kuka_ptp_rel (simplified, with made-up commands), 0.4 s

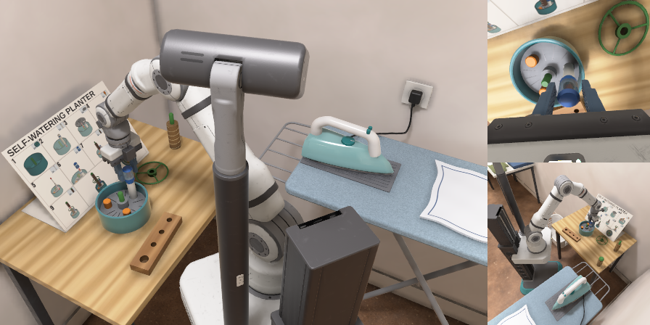R joints -27 35 100 0 47 0, 545 244 143, -2 -1 -100, 45 -89 0, 40. Torso joints 481. Base. Camera -537 329 1107, 68 -29 -67, -40 -91 -1

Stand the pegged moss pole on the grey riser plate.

PTP_REL {A1 -0.02, A2 -2.15, A3 -0.79, A4 -0.01, A5 2.94, A6 0.03}
